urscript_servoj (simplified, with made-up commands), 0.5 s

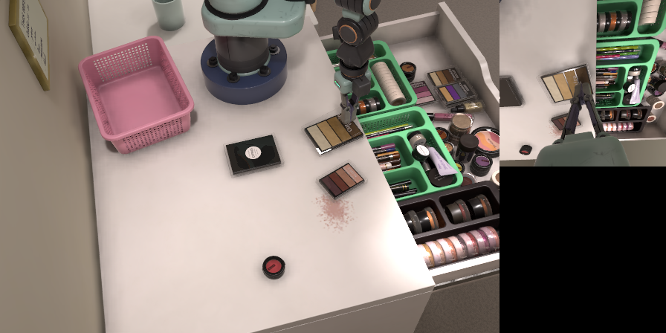R joints -53 36 7 140 4 5 25, 125 210 41, -1 0 -100, -56 83 0, 0. Camera 791 193 799, -57 -15 -81, -15 99 -8
servoj([-0.9261, 0.6216, 0.1253, 2.4404, 0.0659, 0.0877, 0.4338])
rq_move(255)

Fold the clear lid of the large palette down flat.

servoj([-0.9360, 0.7143, 0.1225, 2.4219, 0.0746, 0.0074, 0.4401])
